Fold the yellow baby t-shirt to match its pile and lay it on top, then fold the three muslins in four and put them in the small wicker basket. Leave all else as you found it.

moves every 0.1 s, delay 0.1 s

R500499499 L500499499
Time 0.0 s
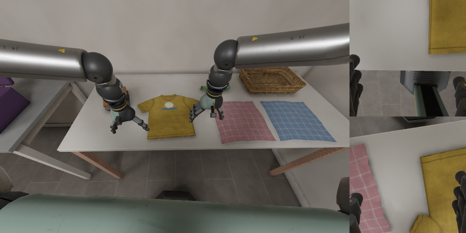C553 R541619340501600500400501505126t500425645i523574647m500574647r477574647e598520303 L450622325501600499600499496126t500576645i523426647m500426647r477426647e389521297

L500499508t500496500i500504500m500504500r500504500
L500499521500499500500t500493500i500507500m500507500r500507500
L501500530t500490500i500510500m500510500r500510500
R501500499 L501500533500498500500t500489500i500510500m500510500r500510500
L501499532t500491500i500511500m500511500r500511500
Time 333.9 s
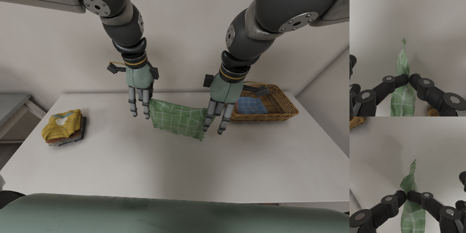C553 R536578318503599515479515404000t500490643i523578645m500506644r477578645e601489277 L477578330503599515521485596000t500511644i523422645m500494644r477423645e408492289

R504492501501488500500 L493492476501488500500e493496490
R502495500501493499500 L496495485500492500500e497498494
hold
R500500500500500500500
hold
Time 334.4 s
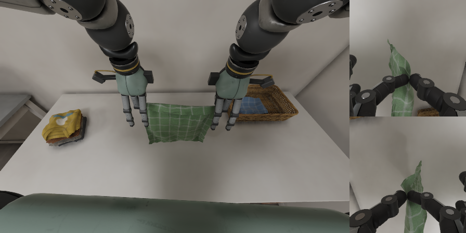C553 R538575319501598518496518402000t500490643i523578645m500506644r477578645e604489274 L474575321501598518504482598000t500511644i523422645m500494644r477423645e404490285

L500500499
hold
hold
hold
hold
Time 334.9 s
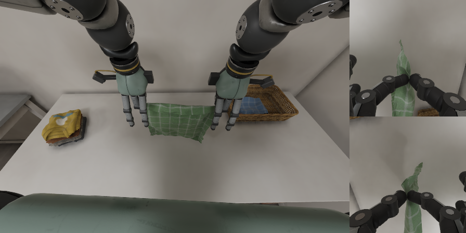C553 R538575319501598517495517402000t500490643i523578645m500506644r477578645e604489274 L474575321500598517504483598000t500511644i523422645m500494644r477423645e404490285

hold
hold
hold
hold
hold
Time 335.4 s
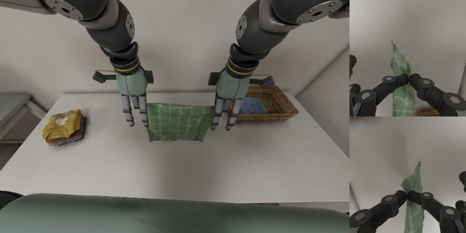C553 R538575319501598517495517402000t500490643i523578645m500506644r477578645e604489274 L474575321500598517504483598000t500511644i523422645m500494644r477423645e404490284

hold
hold
hold
hold
hold
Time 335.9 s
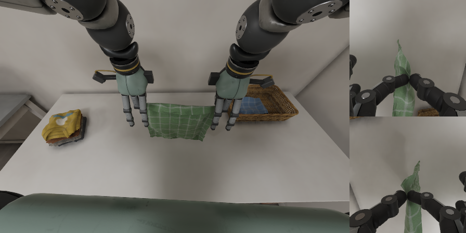C553 R538575319501598517495517402000t500490643i523578645m500506644r477578645e604489274 L474575321500598517504483598000t500511644i523422645m500494644r477423645e404490285

hold
hold
hold
hold
hold
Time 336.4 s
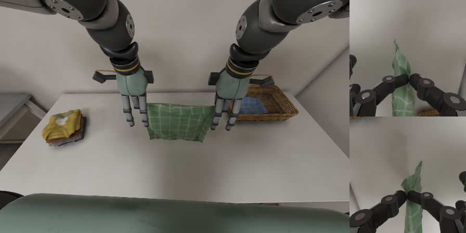C553 R538575319501598517495517402000t500490643i523578645m500506644r477578645e604489274 L474575321500598517504483598000t500511644i523422645m500494644r477423645e404490284

hold
hold
hold
hold
hold
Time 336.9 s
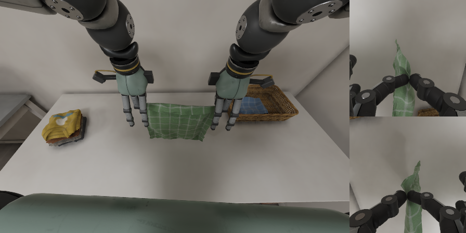C553 R538575319501598517495517402000t500490643i523578645m500506644r477578645e604489274 L474575321500598517504483598000t500511644i523422645m500494644r477423645e404490284

hold
R500504500 L499504501
R501509503 L499509504
R501515510499500500500 L500514510499500500500
R501517516 L501517516
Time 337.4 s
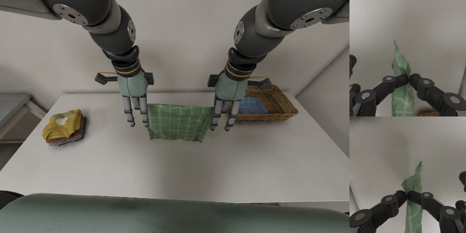C553 R538578320501599517495517402000t500490643i523578645m500506644r477578645e604490276 L474578323500599517504483598000t500511644i523422645m500494644r477423645e405491286

R501518519499499500500 L501519518499500500500
R501518519499500500500 L501519518499500500500
R500518517499500500500 L501517517499500500500
R500518517499500500500 L500518518499500500500
R501518518499500501500e492509515 L500519518499500500500
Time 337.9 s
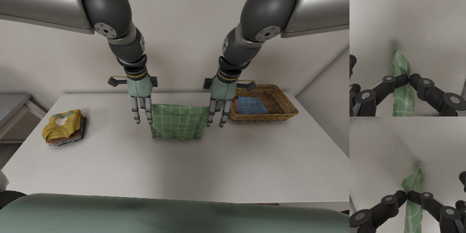C553 R539589330501599514496514401000t500490643i523578645m500506644r477578645e601495284 L475588333500599514504486599000t500511644i523422645m500494644r477423645e408496294

R501520520499500501500e492510515 L501521519499500500500
R501521520499500500500 L502521520499500500500
R501521519499500500500 L501520520499500500500e511511513
R501521520499500500500 L500520519499500500500e511511513
R500521520499500500500 L501521519499500500500e511513514
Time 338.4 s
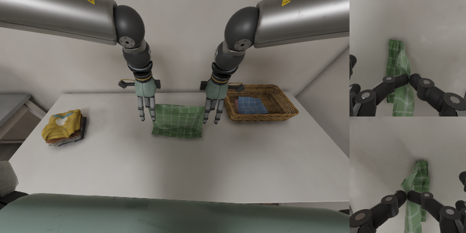C553 R539600341500599511495511401000t500490643i523578645m500506644r477578645e597501292 L475600344500599511504489599000t500511644i523422645m500494644r477423645e413502301

R500521520499500500500 L501521520499500500500e511514514
R501521520499500500500 L501521520499500500500
R501520519499500500500 L500521520499500500500
R501520519499500501500 L501521520499500500500
R500520520499500501500 L501520519499500500500
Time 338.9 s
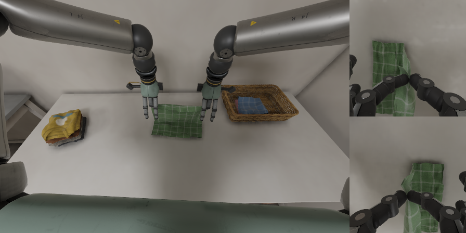C553 R540612352500600508496508400000t500490643i523578645m500506644r477578645e591508300 L475612355500600508504492600000t500511644i523422645m500494644r477423645e419509308

R501519518499500500500 L501519517499500500500
R500509506e497514508 L500509506
R500499494e506509502 L499499494
R500495491 L500494491
hold
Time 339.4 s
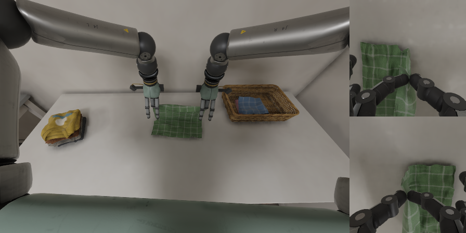C553 R540618357500600507496507400000t500490643i523578645m500506644r477578645e590515304 L476618359500600507504493600000t500511644i523422645m500494644r477423645e422514311

hold
hold
hold
hold
hold
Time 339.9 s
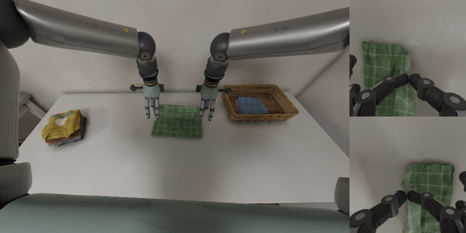C553 R540618357500600507496507400000t500490643i523578645m500506644r477578645e590515304 L476618359500600507504493600000t500511644i523422645m500494644r477423645e422514311

hold
hold
hold
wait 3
R499505493 L498505494499501500500
R497511487499501500500 L497511489
